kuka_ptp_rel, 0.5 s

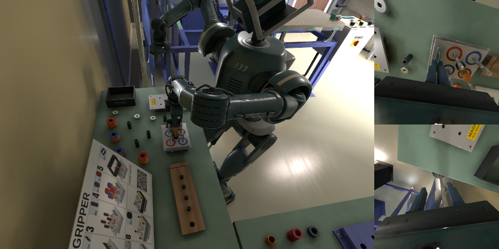R joints 37 118 -46 131 -76 72 -88, 258 -431 156, 0 0 -100, 95 30 0, 50. L joints 106 5 -111 110 96 -65 87, 331 -43 89, 5 -3 -100, 25 97 -2, 4. Torso joints 360. Base. Camera 554 527 728, -31 -61 -73, -91 41 4

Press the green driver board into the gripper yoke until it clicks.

L: PTP_REL {A1 -1.72, A2 -0.49, A3 -0.38, A4 -2.42, A5 1.41, A6 -0.54, A7 -2.42}
L: GRIP(0.0)
